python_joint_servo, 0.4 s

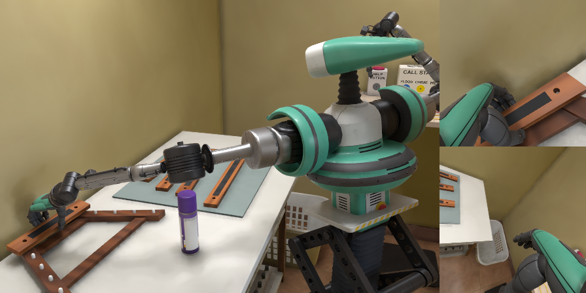R joints 129 89 -67 117 -83 104 -151, 366 -370 380, 0 0 -100, 100 0 0, 96, tips 15 -12 123, 21 106 124, 4 106 125, -13 107 122, -28 104 102. L joints 100 85 -115 41 138 -29 -30, 441 818 51, 23 5 -97, -80 -56 -22, 44, tips 15 -16 124, 21 -75 125, 4 -75 125, -13 -75 121, -28 -71 109. Torso joints 217. Base. Camera -752 877 698, 82 -45 -36, -49 -87 -3
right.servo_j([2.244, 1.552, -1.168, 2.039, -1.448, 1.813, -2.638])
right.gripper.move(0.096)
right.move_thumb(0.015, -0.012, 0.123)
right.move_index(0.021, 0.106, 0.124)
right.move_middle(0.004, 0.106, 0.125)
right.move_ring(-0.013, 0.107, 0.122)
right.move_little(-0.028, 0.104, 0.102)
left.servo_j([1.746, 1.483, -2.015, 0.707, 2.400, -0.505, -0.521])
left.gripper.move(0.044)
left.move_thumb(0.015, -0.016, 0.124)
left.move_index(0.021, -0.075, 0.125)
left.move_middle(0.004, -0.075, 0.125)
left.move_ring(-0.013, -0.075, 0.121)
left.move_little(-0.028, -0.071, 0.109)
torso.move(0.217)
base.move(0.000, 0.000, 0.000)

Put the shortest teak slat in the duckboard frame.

left.servo_j([1.712, 1.468, -2.013, 0.689, 2.456, -0.495, -0.555])
left.gripper.move(0.029)
left.move_thumb(0.015, -0.034, 0.121)
left.move_index(0.021, -0.064, 0.123)
left.move_middle(0.004, -0.070, 0.124)
left.move_ring(-0.013, -0.072, 0.121)
